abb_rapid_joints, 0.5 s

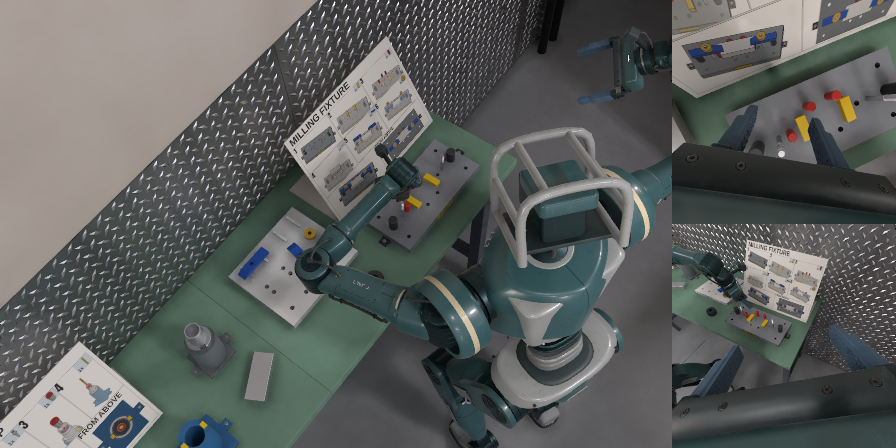R joints 4 70 58 121 -61 95 -20, 317 -352 401, 61 60 -52, 77 -60 21, 110. L joints 77 31 -81 110 -119 84 61, 479 63 104, 36 -11 -92, -29 -96 0, 65. Torso joints 375. Base. Camera -376 571 1721, 46 -18 -87, -53 -84 -11
T_ROB_R: MoveAbsJ [4.3,69.5,58.0,120.8,-61.2,95.1,-20.5], vmax, fine, tool0;
T_ROB_R: g_MoveTo 110.0;
T_ROB_L: MoveAbsJ [77.1,31.5,-81.4,110.0,-119.1,84.2,60.5], vmax, fine, tool0;
T_ROB_L: g_MoveTo 65.0;
Set_torso [374.6];
Set_base [0.0,0.0,0.0];

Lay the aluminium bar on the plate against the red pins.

T_ROB_L: MoveAbsJ [73.6,56.1,-78.5,121.7,-114.2,76.6,44.1], vmax, fine, tool0;
T_ROB_L: g_MoveTo 68.0;
Set_base [-0.2,0.1,0.0];
